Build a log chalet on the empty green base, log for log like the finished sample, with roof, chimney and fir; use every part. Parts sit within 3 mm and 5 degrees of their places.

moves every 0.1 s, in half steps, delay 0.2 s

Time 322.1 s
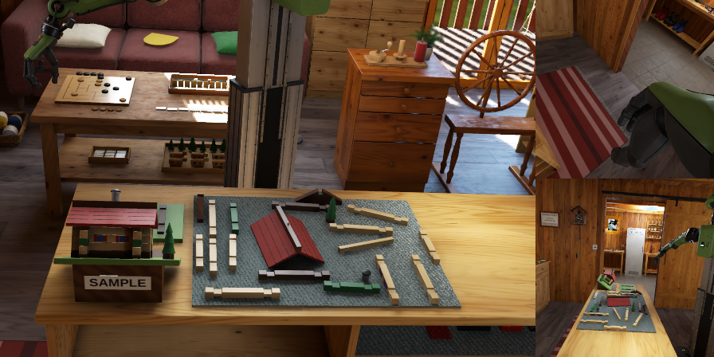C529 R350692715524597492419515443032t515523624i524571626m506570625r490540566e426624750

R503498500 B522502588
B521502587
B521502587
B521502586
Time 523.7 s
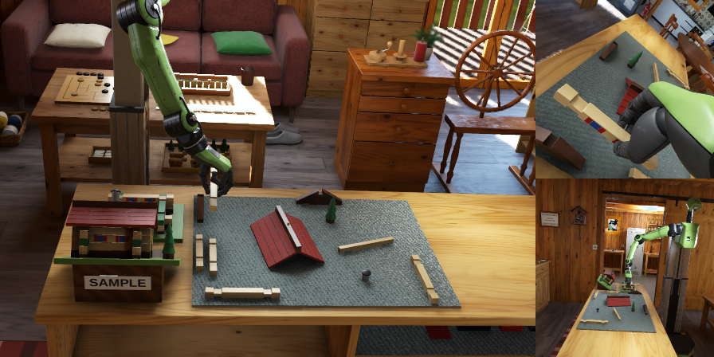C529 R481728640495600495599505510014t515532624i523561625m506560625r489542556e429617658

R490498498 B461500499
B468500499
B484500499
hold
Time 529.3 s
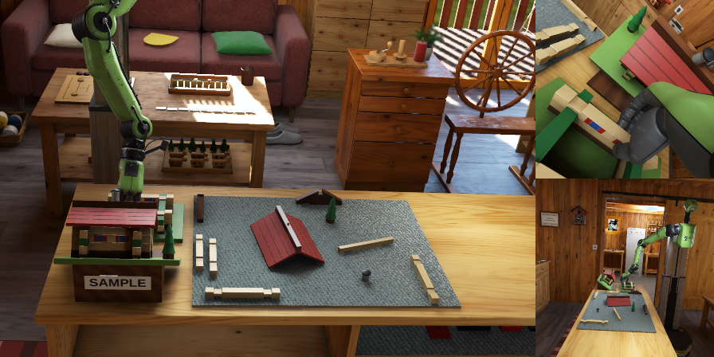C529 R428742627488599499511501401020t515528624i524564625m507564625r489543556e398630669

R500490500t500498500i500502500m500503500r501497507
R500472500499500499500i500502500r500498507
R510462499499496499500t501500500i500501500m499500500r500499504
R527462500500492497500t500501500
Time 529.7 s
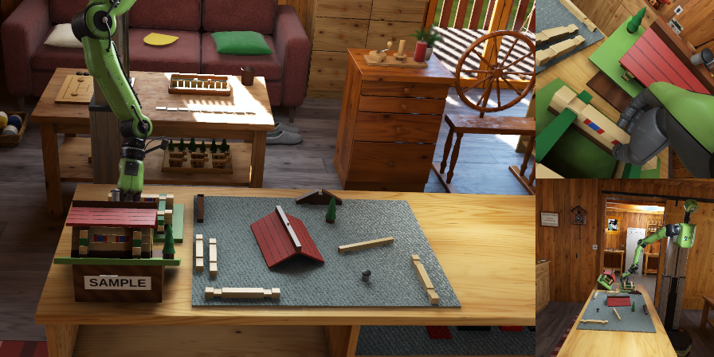C529 R428741627488599499512501401024t515527624i524566625m507567625r490541562e398629668

R553468495506478497500m500499500r500500501
R577476490511458498500r500500501
R587482486516442499500
R584484486515434502500
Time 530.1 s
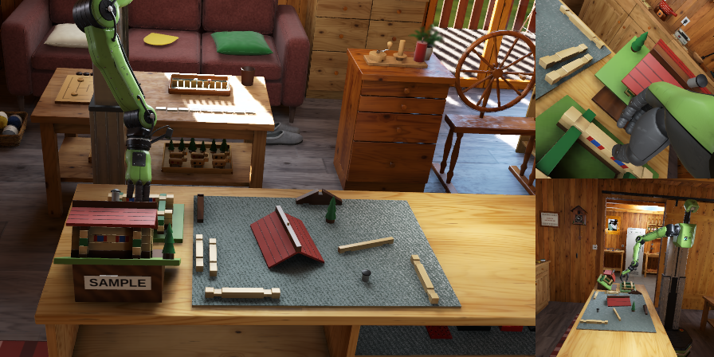C529 R435733626490600500523502403024t515527624i524567625m506566625r490540565e401620662

R577484487514432501500
R571480489513432499500
R567474491510432499500
R561468490507430496500
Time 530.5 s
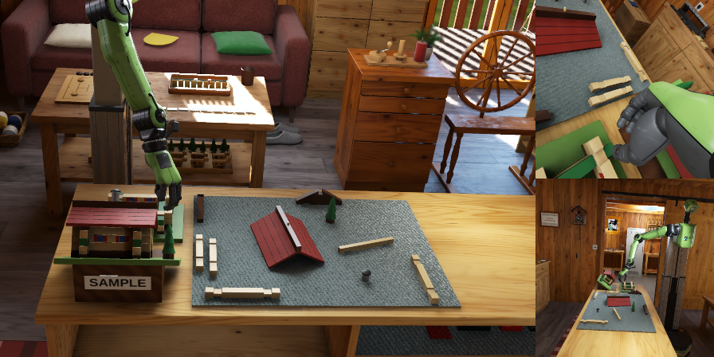C529 R452729624488599506565512425024t515527624i524567625m507567625r490540566e410615657

R556464493506430495500
R551460494505432493500
R545456497503436492500
R540456499502442490500
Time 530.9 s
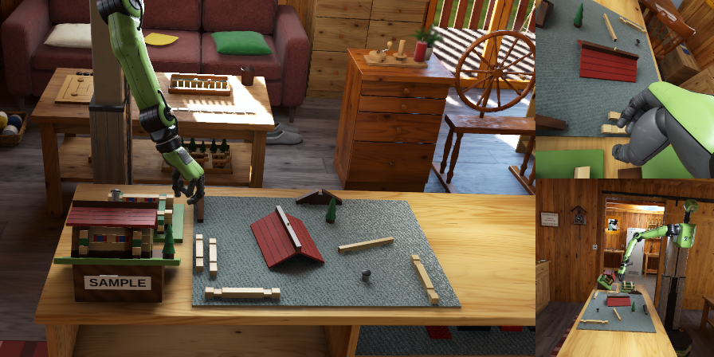C529 R465723622488599504594513467024t515527624i524567625m507567625r490540566e418611654

R530460500502450490500
R521468500500462492500
R513478499500476494500
hold
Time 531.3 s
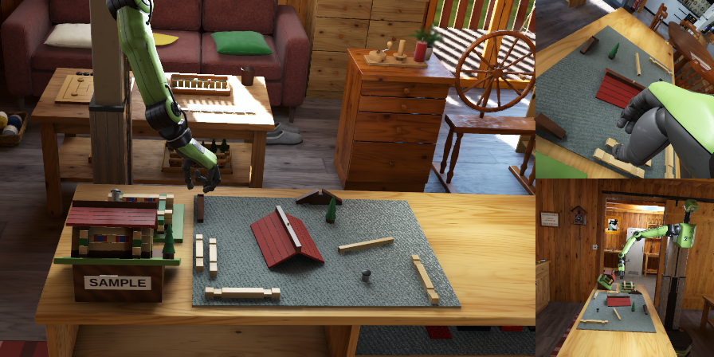C529 R473714621493600501600507507024t515527624i524567625m507567625r490540566e424608652

hold
hold
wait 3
R499500501
hold
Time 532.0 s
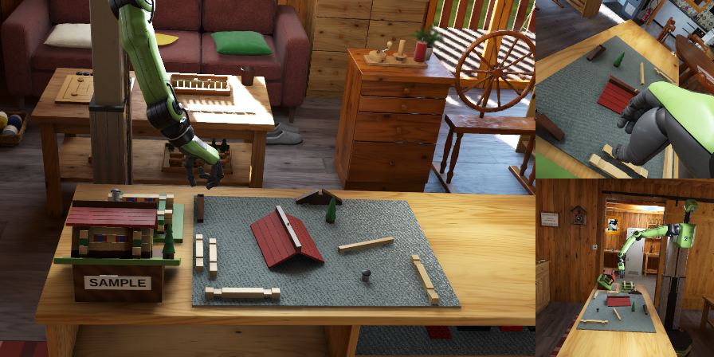C529 R474712621495600501599505514024t515527624i524567625m507567625r490540566e426608652

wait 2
R500504500
R500514500e500514500
R501528501e500528500
R501542501e499540501
R501554499e496550501
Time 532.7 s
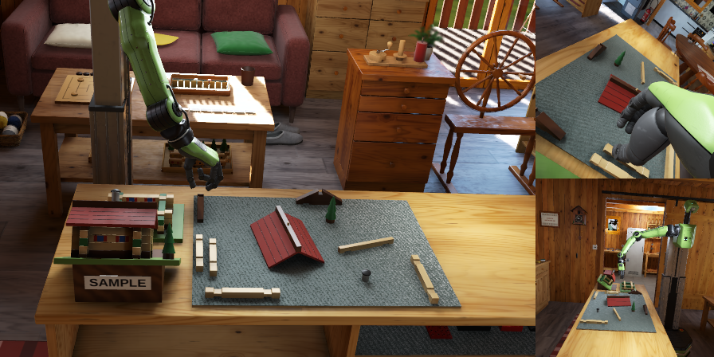C529 R474714622495600501599505513024t515527624i524567625m507567625r490540566e425609652

R501556499e496552501
R501552499e496548501
R500550497e499546501
R500548497e500546500
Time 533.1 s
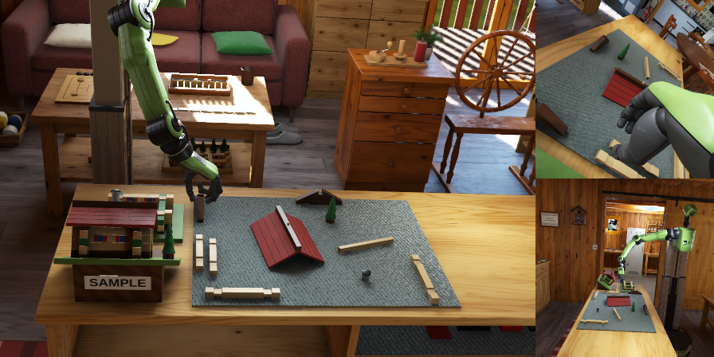C529 R474725622495600500599505513024t515527624i524567625m507567625r490540566e425619652

R501550499e500546500
R501552499e499546501
R501550499e500546500
R503542497e504542499
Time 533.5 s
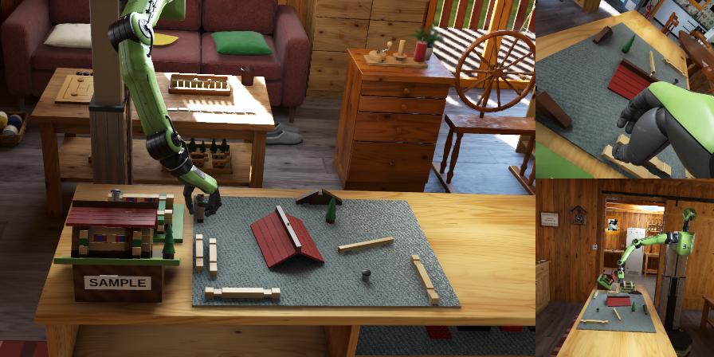C529 R473735622495600500599505513024t515527624i524567625m507567625r490540566e425629652

R503528497e507530499
hold
hold
hold
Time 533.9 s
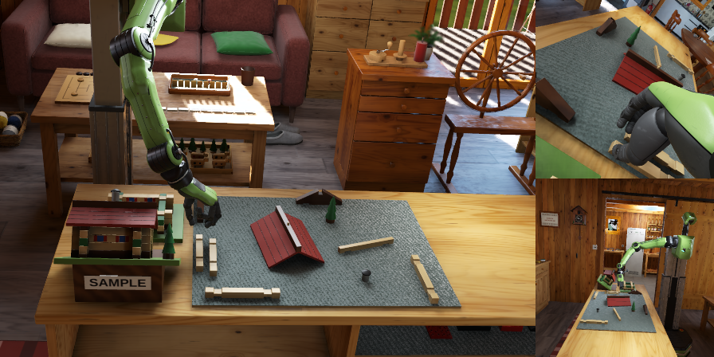C529 R474742621495600501599505513024t515527624i524567625m507567625r490540566e425638652

hold
hold
R499516501493500498500
R498532504485502495500
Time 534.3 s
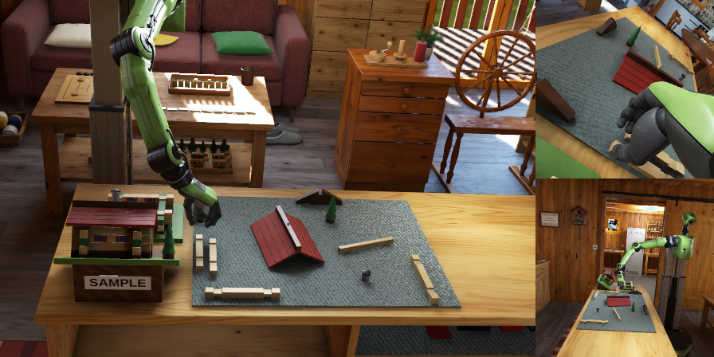C529 R474742621495600501599505513024t515527624i524567625m507567625r490540566e426638652

R498538504480502493500
R500536503480502493500
R500532500483502494500
R499524499489502494500
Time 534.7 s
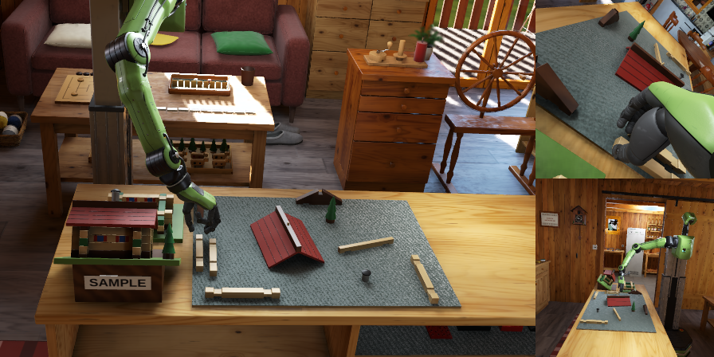C529 R474748622498600490599503512024t515527624i524567625m507567625r490540566e422642653

R500514492490500495500
R501504483490500498500
R504500478490500498500
R504500478490500498500
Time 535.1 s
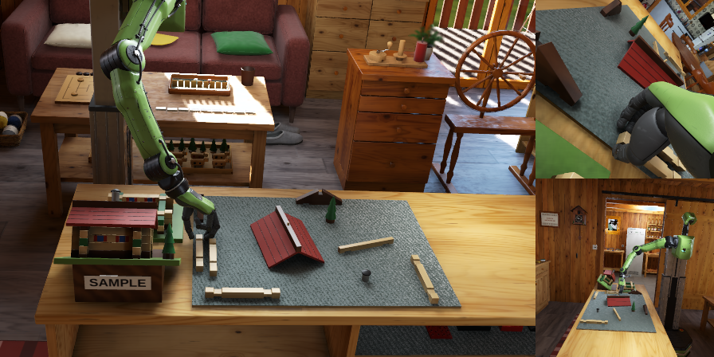C529 R474752621502598483599500511024t515527624i524567625m507567625r490540566e418648656

R501500477490500498500
R501500477490500498500
R502500479489500499500
R503500476489502499500
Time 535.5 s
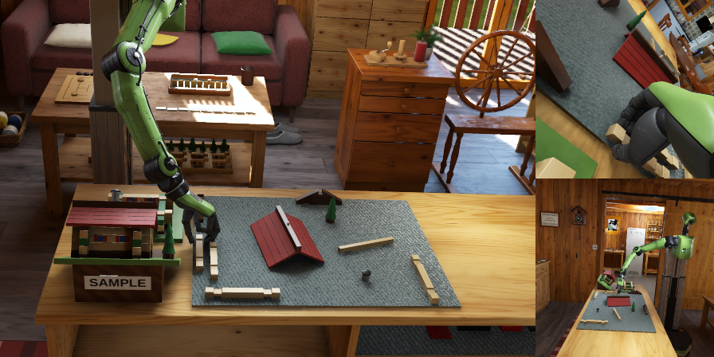C529 R474752615503597475599500511024t515527624i524567625m507567625r490540566e418649657

R504500478490500498500
R502502479490500498500
R501502480490500498500
R501500483492500500500t500504500i500497500m500496500
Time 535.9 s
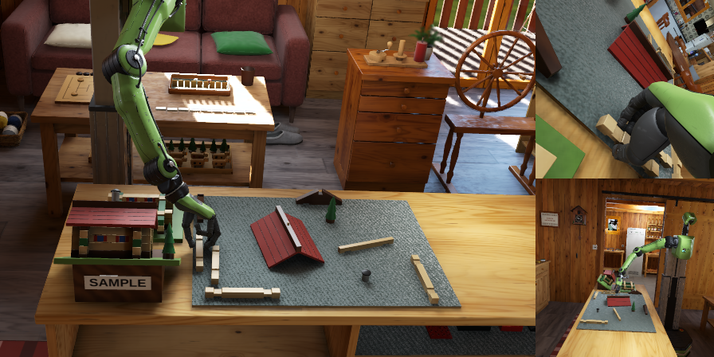C529 R475752610504595468599500511024t515527624i524567625m507566625r490540566e419652658

R501500489t500505500i500496500m500495500
Rt500505500
Rt500505500i500496500m500495500
Rt500499500i500496500m499500500
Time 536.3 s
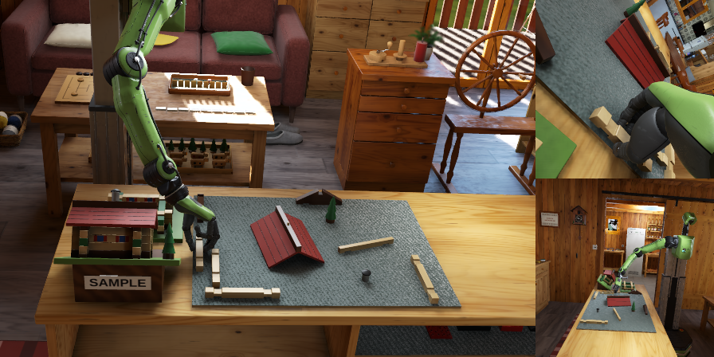C529 R475752607504593464599500511017t515531624i524563625m507563625r490540566e419653658

Rt500499500i500498500
Rt501506498m500498499
Rt501513497i499498499m500495498r500500497
R499500499t502516495i499496498m500493497
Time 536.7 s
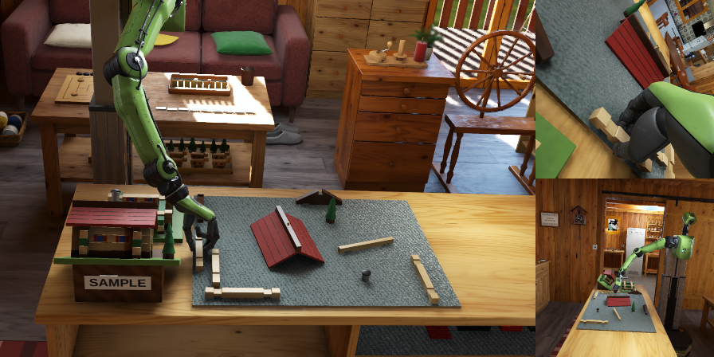C529 R475752607504593463599500511017t515530625i524561625m506562625r490540566e419653658

R499488499503500503500t501514496i499495498r500500497
R502470496508498506500i499494498r500500497
R505448493517494506500t501512496
R506434492524490508500r500500497
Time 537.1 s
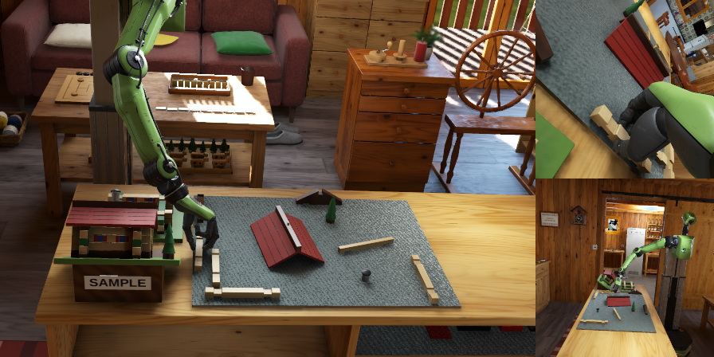C529 R475750607503594465599501511013t515534624i523562625m506562625r490540563e419652658

R513432499522484510500
R524442511519482509500r500501497
R535472533512486508500
R544504555504492504500t500510497m500494498r500501498
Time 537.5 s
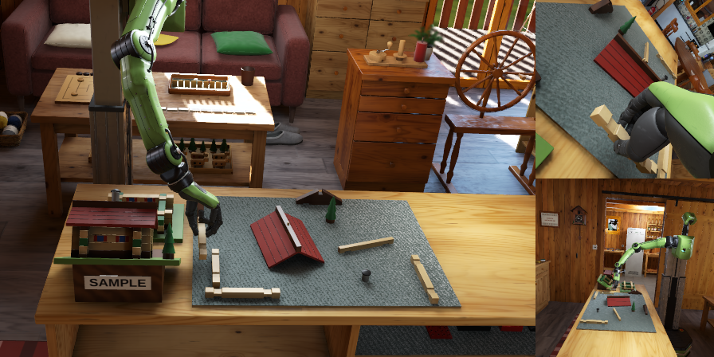C529 R477738606500598479598505520013t515534624i523562625m506562625r490540560e426640653

R551534578494498500500t500508498i500496499m500495498r500501498
R552546593486504496500
R549544604480510496500r500501499
R540532607480512496500t500511497i499495499m499494498r500501499
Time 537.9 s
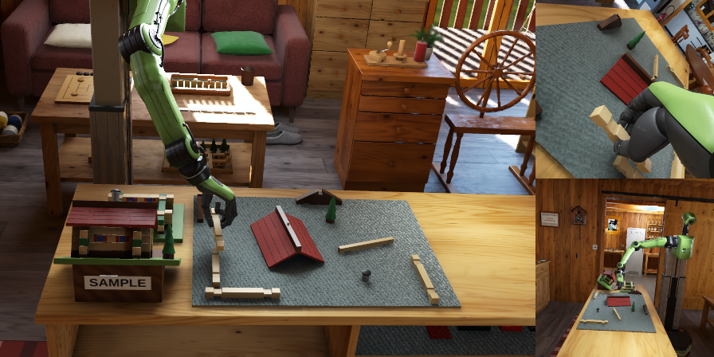C529 R485739616498598481597507525014t515533624i523562625m507562625r490541557e431635651

R531514599480512496500t500512497m499493498
R523500587482512498500t501513496i499494498
R514494566487510498500m500493497
R508492544492508500500
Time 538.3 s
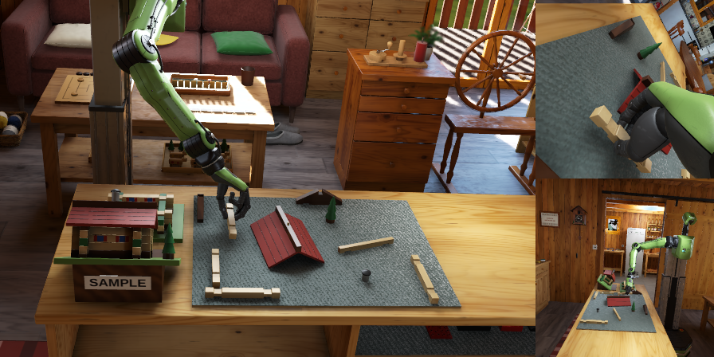C529 R494745640498594466599507515014t515533624i523562625m506561625r490543556e427639652

R503496521
Rt500508497i500497499m500495498
R500500500
R500500500
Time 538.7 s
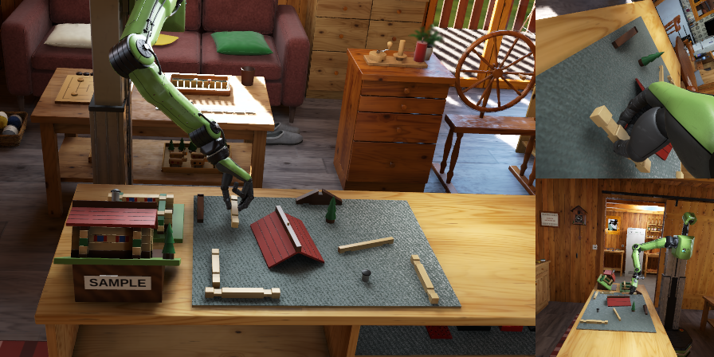C529 R496744648497592461599508510013t515533624i524562625m506561625r490543556e424643654

Rt500509498
R500490500e500490500
R500474500e500474500
R500456500e506454497
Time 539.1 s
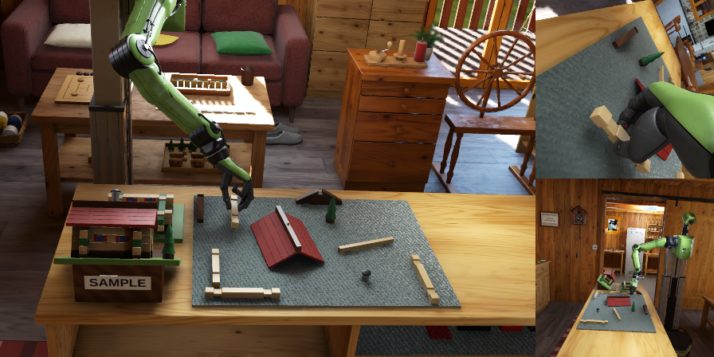C529 R496744648497592461599508510014t515532624i524562625m507561625r490543556e424643654

R499448501e509442495
R499446501e507442496
R499454501e500456500
R500466500e488474505
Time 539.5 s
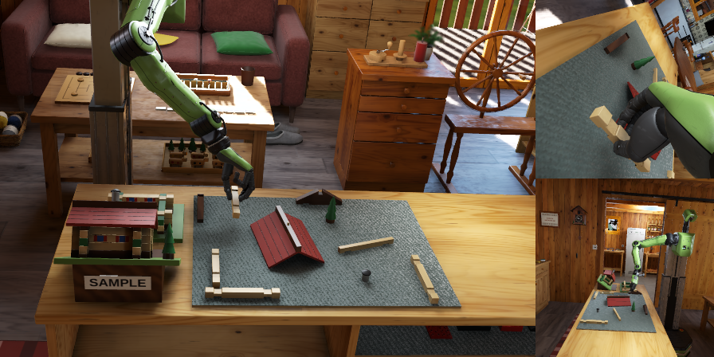C529 R496735648496592461599508510014t515532624i524562625m507561625r490543556e426634653

Re490492504
hold
hold
hold
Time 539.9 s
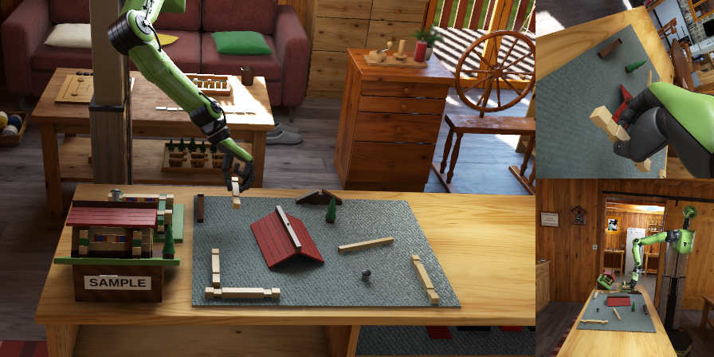C529 R496729648497592461599508510014t515532624i524562625m507561625r490543556e424628654

hold
R499498501 B499500500
B492500500
B480500500
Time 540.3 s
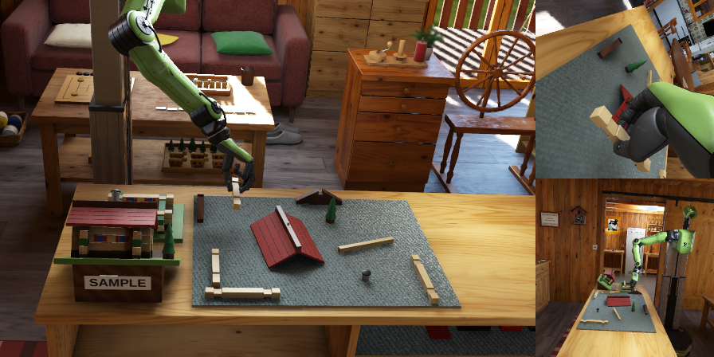C529 R496729648497592461599508510014t515532624i524562625m507561625r490543556e425628654

B466500500
B453500499
B444500499
B438500499
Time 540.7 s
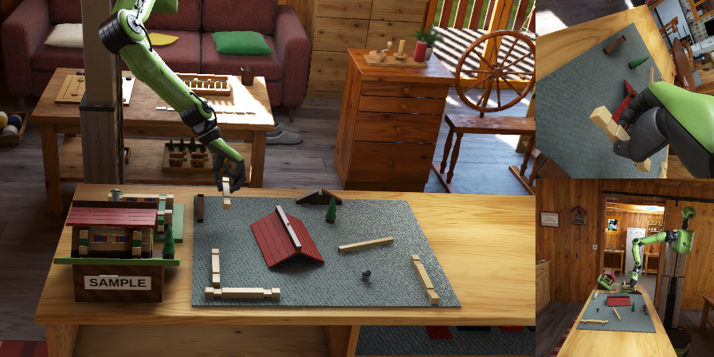C529 R487729647496592461599508510014t515532624i524562625m507561625r490543556e417628653

B437500500
B440500500
B447500500
B456500499
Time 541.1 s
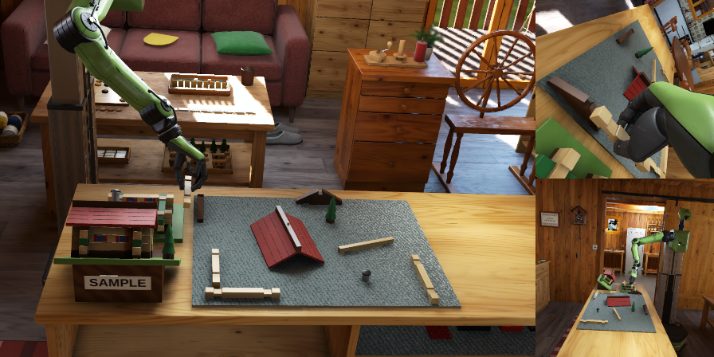C529 R460729645497592461599508510014t515532624i524562625m507561625r490543556e392628650

B469500499
B483500500
Rt501509498
hold
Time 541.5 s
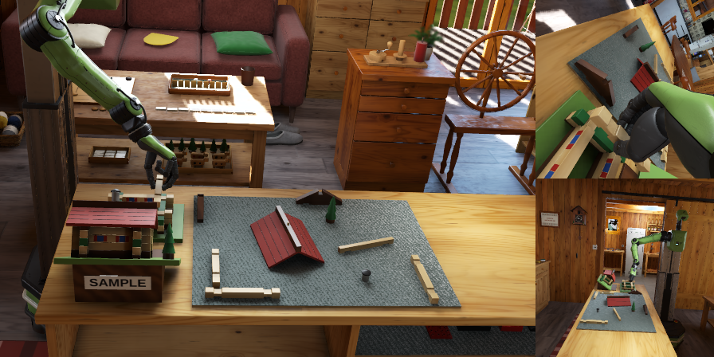C529 R443729643497592461599507510014t515532624i524562625m507561625r490543556e373628649

hold
hold
hold
R504502502499498496500
